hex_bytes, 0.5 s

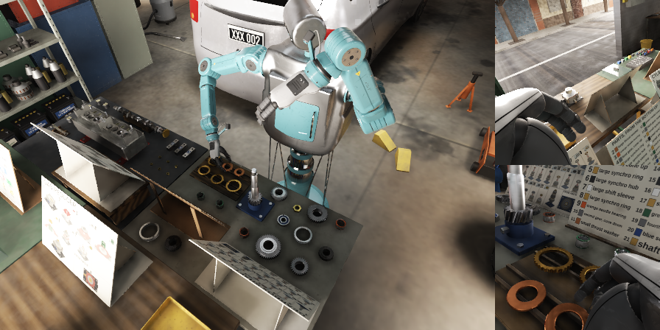R -149 1072 987, 50 85 -17, -33 0 -94, 36, tips 15 11 125, 15 82 125, 6 44 74. L 43 463 606, -31 88 35, 76 0 65, 54, tips 15 -12 124, 24 -80 125, 6 -81 125. Base. Camera 1105, -3 74 68, 100 4 0

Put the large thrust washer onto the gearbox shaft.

7F28027F7800800800B678018458007FF7A07FC80080080080080080080080080074E8007FA8007FF7FE80080680F801800800800
